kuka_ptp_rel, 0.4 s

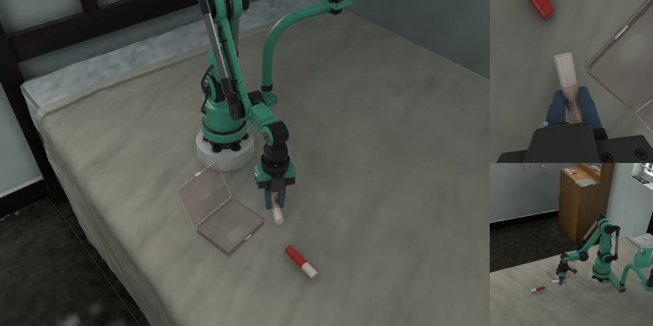R joints 9 8 149 -2 86 19, 242 -41 58, 7 -4 -100, -46 -89 0, 16. Camera 732 -475 800, -58 43 -69, 60 80 -1

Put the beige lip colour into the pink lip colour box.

PTP_REL {A1 12.30, A2 -8.14, A3 -6.98, A4 -0.83, A5 0.53, A6 15.04}
GRIP(10.4)
